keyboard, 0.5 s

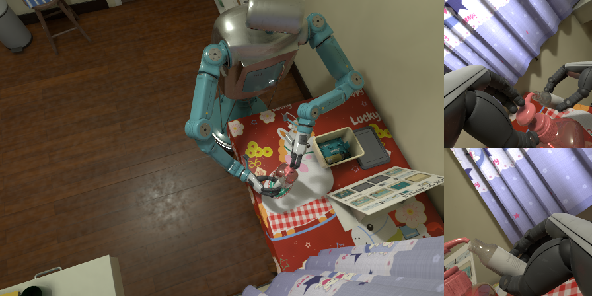R 287 1236 324, 100 5 1, 3 -32 -95, 25, tips 15 25 124, 21 65 126, 3 66 125. L 341 1150 412, -6 94 -34, 15 34 93, 41, tips 15 -19 124, 21 -75 125, 5 -75 125. Base. Camera 2061, 3 93 38, 100 -3 0

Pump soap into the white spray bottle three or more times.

R> x15 thumb 0 1 0 L> x1
